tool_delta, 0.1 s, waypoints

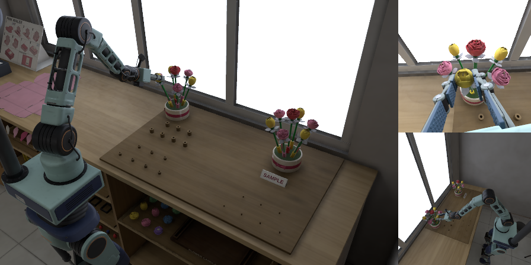R -231 875 1628, 44 51 74, 89 -14 -43, 35. Base. Camera 1152, -2 60 80, 100 3 0

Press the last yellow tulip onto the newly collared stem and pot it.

R498499502500500500495 B500500500
